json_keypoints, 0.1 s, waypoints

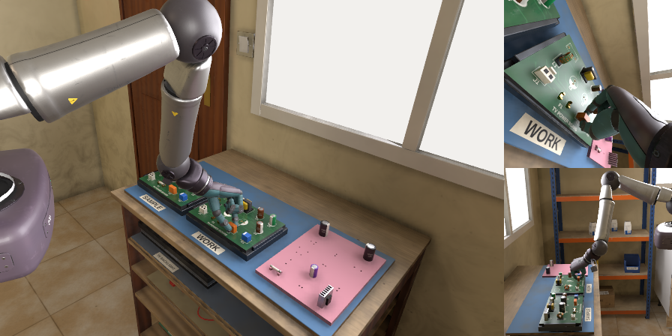R 539 146 861, 18 -45 -88, 94 33 2, 3, tips 15 33 124, 16 56 126, 7 45 63, -10 43 56, -22 42 51. Camera 216 -527 1407, 43 78 -45, 89 -46 6
{"arm": {"points": [517.6, 199.5, 966.1, 528.2, 142.2, 860.6, 549.4, 149.8, 861.0], "thumb": [15.3, 32.9, 124.2], "index": [15.9, 56.2, 125.9], "middle": [6.5, 44.7, 63.1], "ring": [-10.3, 43.1, 56.0], "little": [-22.0, 41.9, 50.8]}}

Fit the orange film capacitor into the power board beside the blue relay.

{"arm": {"points": [518.0, 199.3, 966.3, 523.4, 140.5, 860.6, 554.0, 151.5, 861.1], "thumb": [15.2, 25.4, 124.3], "index": [15.2, 66.3, 126.0], "middle": [6.5, 44.7, 65.2], "ring": [-10.3, 42.1, 58.0], "little": [-21.4, 41.5, 51.1]}}
